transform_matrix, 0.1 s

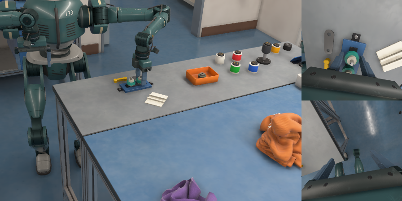R 397 -127 163, 0 0 -100, 0 -100 0, 110. L 388 352 34, 0 0 -100, 99 17 0, 49. Base. Camera 1921 -154 954, -79 29 -54, 30 95 7
right matrix: 1.000 -0.001 0.000 0.397 -0.001 -1.000 0.000 -0.127 0.000 0.000 -1.000 0.163; gripper: 0.110
left matrix: -0.172 0.985 0.000 0.388 0.985 0.172 -0.001 0.352 -0.001 0.000 -1.000 0.034; gripper: 0.049
base: 0.000 0.000 0.000

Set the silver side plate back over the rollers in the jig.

left matrix: -0.172 0.985 0.000 0.388 0.985 0.172 -0.001 0.352 -0.001 0.000 -1.000 0.053
